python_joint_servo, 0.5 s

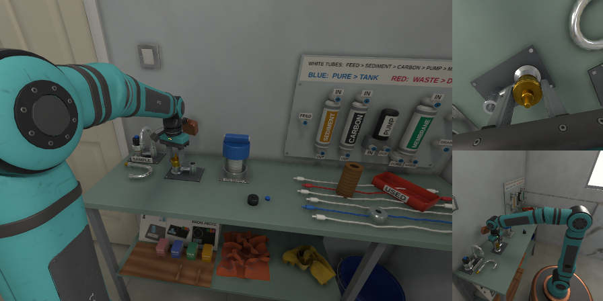R joints 7 0 110 0 70 20, 639 -69 64, 0 0 -100, 46 89 0, 41. Camera -101 -229 501, 88 -6 -47, -5 -100 3
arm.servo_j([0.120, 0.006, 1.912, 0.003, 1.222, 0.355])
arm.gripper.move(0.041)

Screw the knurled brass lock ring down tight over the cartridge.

arm.servo_j([0.121, 0.008, 1.910, 0.005, 1.228, 1.451])
arm.gripper.move(0.031)
